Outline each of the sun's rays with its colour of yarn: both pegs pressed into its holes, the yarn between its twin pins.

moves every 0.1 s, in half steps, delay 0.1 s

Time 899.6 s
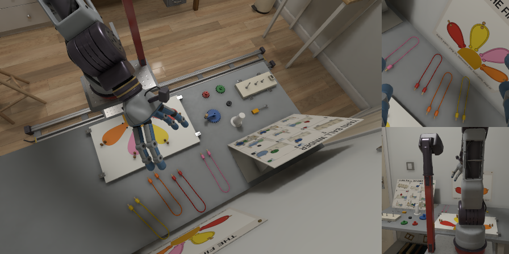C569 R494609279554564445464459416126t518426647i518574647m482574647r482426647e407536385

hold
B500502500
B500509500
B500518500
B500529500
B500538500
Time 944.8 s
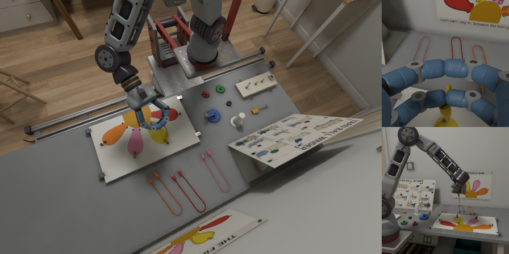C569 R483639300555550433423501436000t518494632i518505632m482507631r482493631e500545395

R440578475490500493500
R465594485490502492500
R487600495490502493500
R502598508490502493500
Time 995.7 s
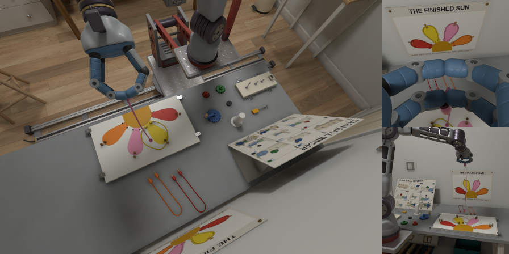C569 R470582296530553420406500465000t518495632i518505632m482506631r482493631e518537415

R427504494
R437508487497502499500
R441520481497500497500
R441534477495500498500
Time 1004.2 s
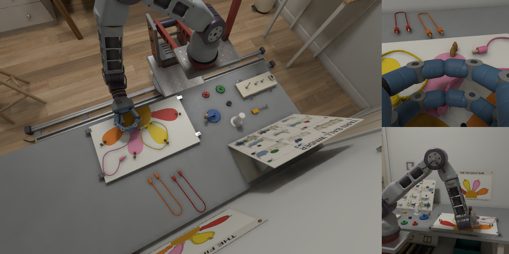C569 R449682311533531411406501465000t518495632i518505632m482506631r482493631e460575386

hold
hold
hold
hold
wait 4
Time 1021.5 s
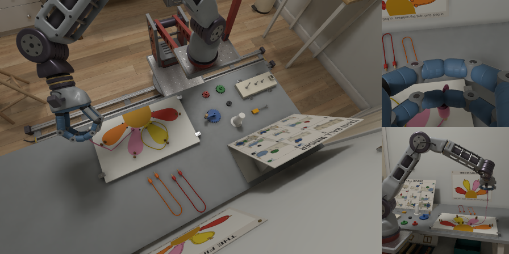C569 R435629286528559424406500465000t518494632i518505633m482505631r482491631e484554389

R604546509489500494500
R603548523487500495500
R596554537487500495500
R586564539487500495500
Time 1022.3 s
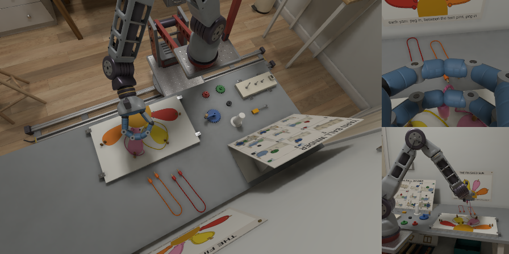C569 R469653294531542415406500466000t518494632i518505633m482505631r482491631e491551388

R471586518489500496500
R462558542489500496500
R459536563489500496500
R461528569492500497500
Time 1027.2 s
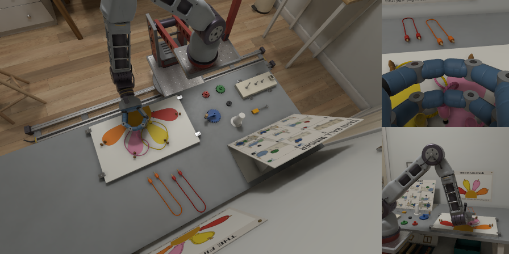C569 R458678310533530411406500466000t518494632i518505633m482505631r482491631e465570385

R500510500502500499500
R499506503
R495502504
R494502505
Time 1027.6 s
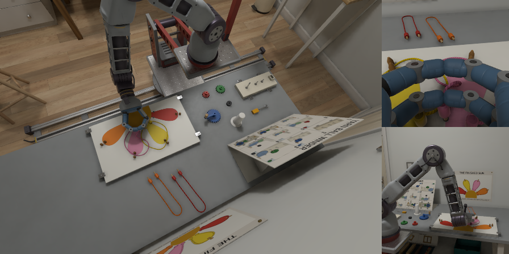C569 R458680311533531411406501466000t518494632i518505633m482505631r482491631e464571384

R494502505
R497504503
R499506503
R500508500
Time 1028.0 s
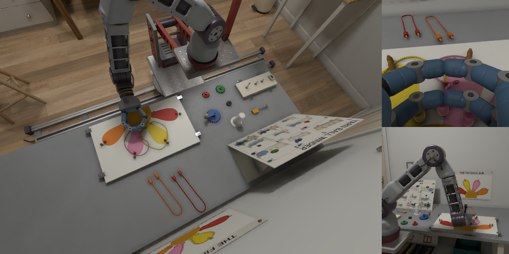C569 R457680312533531411406501466000t518494632i518505633m482505631r482491631e464572385

R500510500
R500512500
R500514500
R500516500
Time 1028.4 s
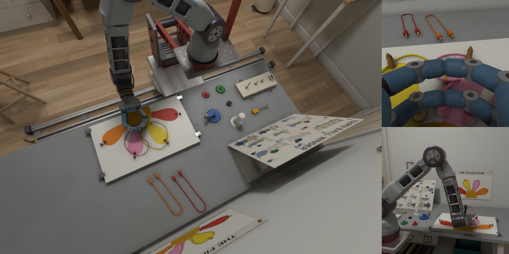C569 R457681312533531411406501466000t518494632i518505633m482504631r482491630e463572384

R500516500
R500518500
R500518500
hold
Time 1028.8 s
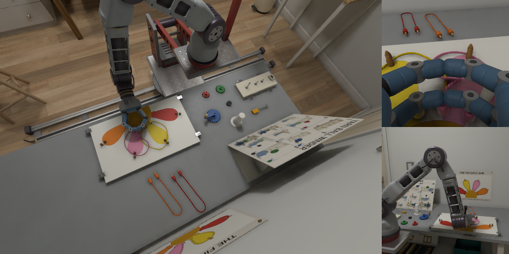C569 R457683312533531411406501466000t518494632i518505633m482504631r482491630e462574384

hold
R502508499
R502502499
R500498500
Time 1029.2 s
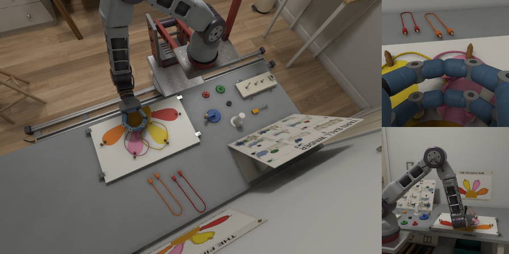C569 R457683312533531411406501466000t518494632i518505633m482505631r482491631e463573384

R500496500
hold
hold
hold
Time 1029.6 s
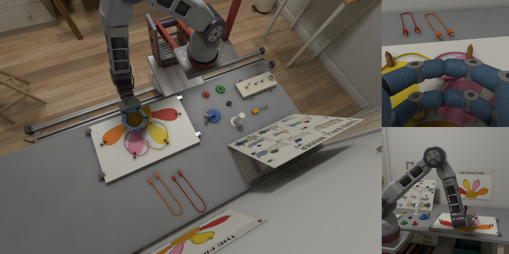C569 R457682312533531411406501466000t518494632i518505633m482505631r482491631e463573384

hold
hold
hold
hold
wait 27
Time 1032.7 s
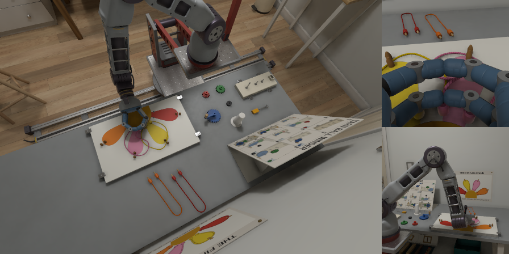C569 R457682312533531411406501466000t518494632i518505633m482505631r482491631e463573384

hold
hold
hold
hold
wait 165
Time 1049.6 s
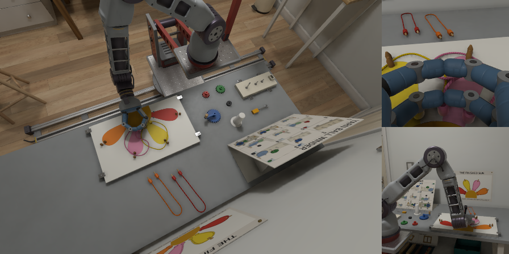C569 R457682312533531411406501466000t518494632i518505633m482505631r482491631e463573384

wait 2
R500500500498500501500t500505496i500491494m500494495r500506496
R500500500499500503500t500495498i500503497m500505498r500497499
Rt500485500i500516498m500516499r500488500
R504498498t500483499i500519499m500518500r500485501
R514488487510494502500t500487500m500515501r500487501
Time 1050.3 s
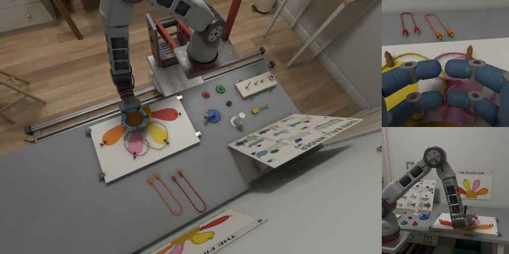C569 R457682312533531411406499466010t518485631i518511630m482513630r482486630e463573384

R529472471519488507500
R550460451530480513500
R568460433537476518500
R580466421541474523500
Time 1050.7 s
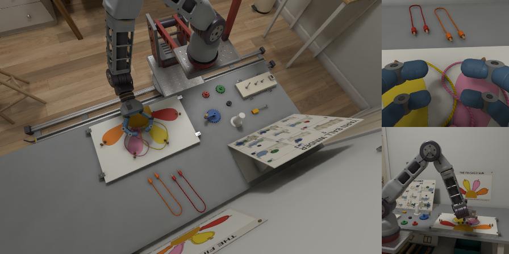C569 R465677305539546420410500456032t518476631i518523631m482524631r482476631e472566383

R583476418542472525500
R586486419540472525500
R588494418538472529500
R588504418537472532500
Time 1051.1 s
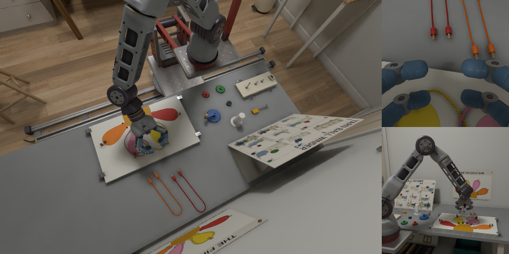C569 R482673289542573445420500439032t518476631i518524631m482524631r482476631e491558376

R588514419535472532500
R587524422534472535500
R584534424532472536500
R575550432524480528500
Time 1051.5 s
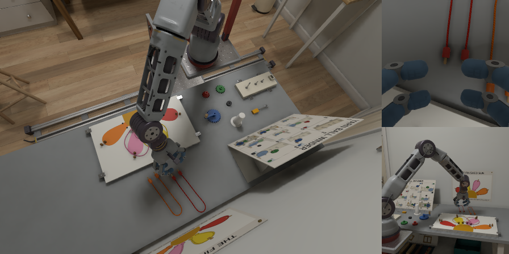C569 R499677273530591473435499424032t518476631i518524631m482524631r482476631e505562363

R560564444515488517500
R542562463506494508500
R525550477
R509526491
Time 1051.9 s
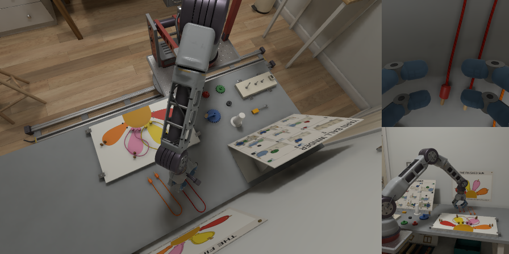C569 R510689263521596485441500419032t518476631i518524631m482524631r482476631e513573349

R501510497500500500500
hold
hold
Rt500504500i500498500m500498500r500502500
R499502498500502500500t500507500i500495500m500495500r500505500
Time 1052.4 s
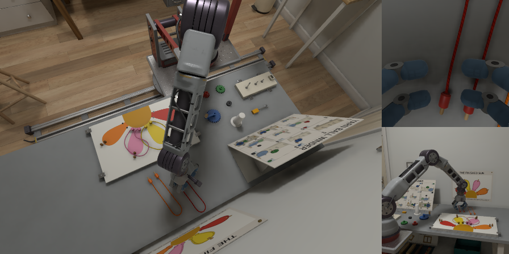C569 R511691262521596485442500419032t518476631i518524631m482524631r482476631e514575347

R499506498500506500500i500495500r500505500
R497510499500508500500i500495500m500495500r500505500
R497510499500506500500t500498499i500498499m500498499r500502499
R497510499t500500499i500495498m500495498r500505498
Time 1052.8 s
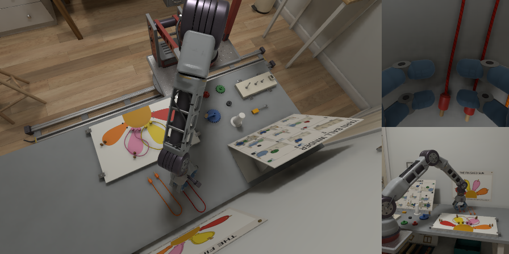C569 R510693262521596484438500421020t518483631i518518631m482519631r482481631e514575347

R500510500t500499500i500499500m500498500r500502500
R500510500i500498500m500499500r500501500
R500512500t500502499i500496499m500496499r500504499
R500512500t500501500i500500501m500500501r500500501
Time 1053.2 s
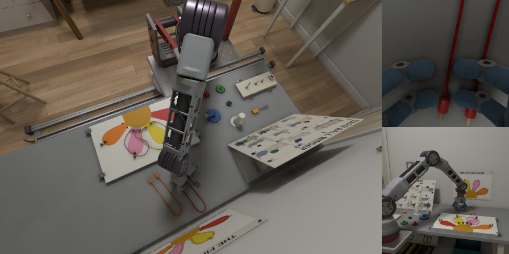C569 R510695262521596484438500422019t518482630i518516630m482516630r482483630e513576346

R500510500i500501501m500501501
R500508500t500500501i500503501r500498501
R500508500
R500508500
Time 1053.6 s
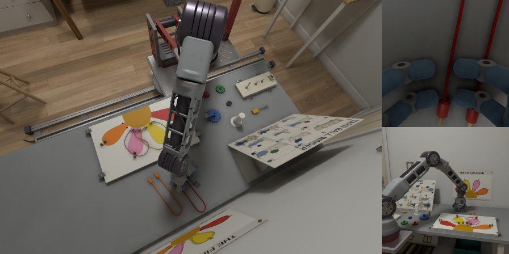C569 R510697262521596484438500421018t518483630i518516631m482517631r482483631e513577345

R500500500
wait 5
Rt500502500i500499500m500499500
Rt500505500i500496500m500496500r500504500
Rt500506500i500495500m500495500r500505500
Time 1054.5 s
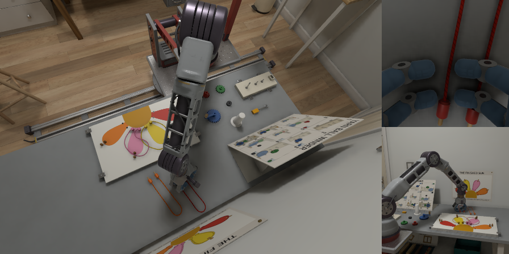C569 R510697262521597484438500421018t518483631i518517631m482517631r482483630e513578345

Ri500495500m500495500
Rt500503500i500495500m500495500r500505500
Rt500503500i500495500m500495500r500505500
Rt500503500i500495500m500495500r500505500
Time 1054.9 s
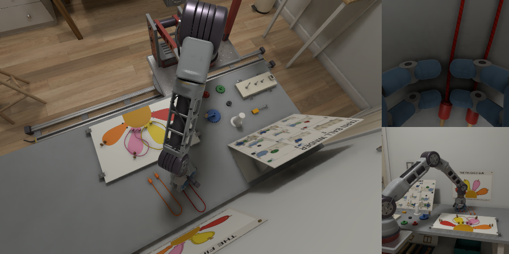C569 R510697262521596484438500421007t518489631i518512631m482512631r482488630e513578345

Rt500504500i500495500m500495500r500505500
Rt500504500i500495500m500495500r500505500
Rt500504500i500495500m500494500r500505500
Rt500505499i500494499m500494499r500506499
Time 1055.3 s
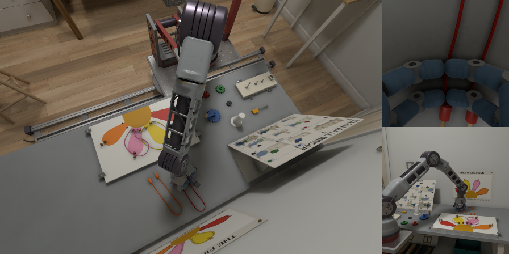C569 R510697262521597484438500421000t518493631i518507631m482508631r482492631e513578345

R500496500t500505499i500494499m500499499r500501499
R500490500t500506499
R500474500498500496500t500502498i500496497m500496497r500504497
R500458500495498494500t500504496i500493495m500492496r500508496
